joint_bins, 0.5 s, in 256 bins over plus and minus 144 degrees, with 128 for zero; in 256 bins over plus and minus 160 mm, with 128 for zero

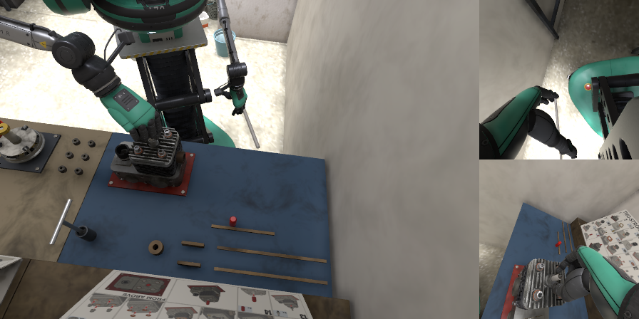R joints 131 56 -127 132 76 -43 42, 409 -93 991, -1 -1 -100, 77 64 -1, 9, tips 14 31 124, 15 64 126, 7 44 67, -10 41 62, -22 40 55. L joints -49 5 0 124 1 -75 34, 73 212 636, -59 -27 -76, -63 -43 65, 96, tips 15 12 123, 21 -106 124, 4 -106 125, -13 -107 122, -28 -104 102. Torso joints 268. Base. Camera 811 -29 1522, -44 20 -87, 31 95 6

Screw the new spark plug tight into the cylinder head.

108 128 148 113 162 117 61 22 128 128 128 128 128 128 127 128 132 128 128 130 129 128 132 128 128 128 128 128 128 128 255 128 128 128 128 128 128 128 128 128 128 128 128 128 128 128 128 128 128 128
